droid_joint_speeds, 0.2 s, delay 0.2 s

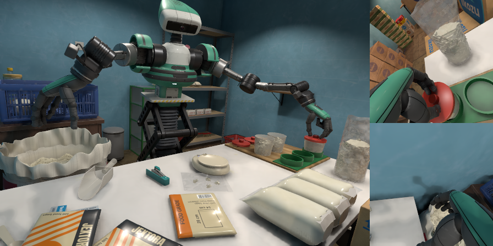R joints 82 52 -69 52 41 -101 119, 554 -589 932, 15 -9 -98, -53 -85 -1, 85, tips 15 -3 124, 21 97 126, 4 97 126, -13 98 122, -27 94 107. L joints 62 41 -45 61 39 -62 33, 680 397 857, 0 0 -100, -93 -36 1, 27, tips 14 -26 124, 23 -67 125, 6 -69 125, -10 -42 59, -22 -40 54. Torso joints 246. Base. Camera 1207 -572 1083, -85 49 -22, 48 87 7

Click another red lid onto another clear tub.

[0.00, 0.00, 0.00, 0.01, 0.00, 0.00, 0.00, 0.11, 0.000, 0.000, 0.000, 0.000, 0.000, 0.000, 0.000, 0.000, 0.000, 0.000, 0.000, 0.000, 0.000, 0.000, 0.000, 0.04, 0.07, 0.04, 0.16, 0.03, -0.16, 0.01, 0.50, -0.002, 0.042, 0.000, 0.000, -0.044, 0.000, 0.000, -0.044, 0.000, 0.000, 0.000, 0.009, -0.002, 0.003, 0.005, 0.000, 0.000, 0.000, 0.00]
